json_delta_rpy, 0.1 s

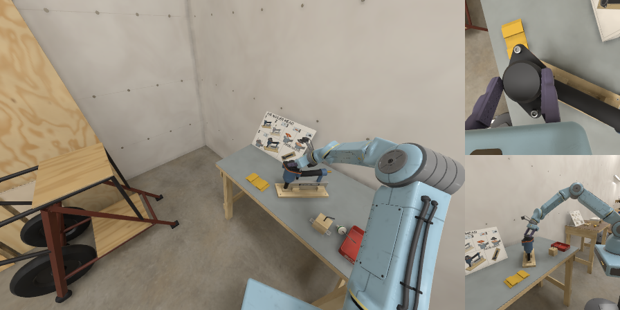R 722 104 1042, 40 56 -72, 82 -58 0, 52. Camera 21 214 1583, 73 27 -63, 34 -94 0

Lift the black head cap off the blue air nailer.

{"arm": {"position": {"x": 0.0, "y": 0.0, "z": 1.9}, "grip": 0.60}}
